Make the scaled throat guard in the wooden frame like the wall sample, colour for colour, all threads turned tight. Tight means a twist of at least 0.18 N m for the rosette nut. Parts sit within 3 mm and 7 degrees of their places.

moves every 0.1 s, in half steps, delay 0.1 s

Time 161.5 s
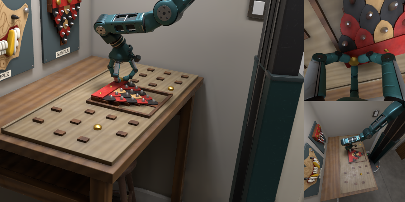C523 R479638621500600500400500491021t500480636i516509636m485509636e518556596

R502498500500610500500
R502500498500610500500
R502500498500610502500
R502500498500612502500
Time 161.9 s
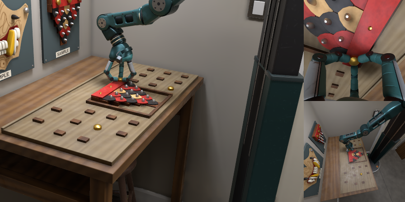C523 R479638621501600501426500567021t500480636i516509636m485509636e519555602

R502500500498612502500
R502500500500610502500
R500500500500610502500
R500500500500612502500
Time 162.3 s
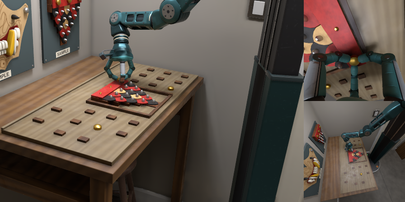C523 R479638621501600500499500600021t500480636i516509636m485509636e532564601

R500500500502612502500
R500500500502612502500t500509494i488494492m511494493
R500500500500612502500
R500500500500612502500i488495492
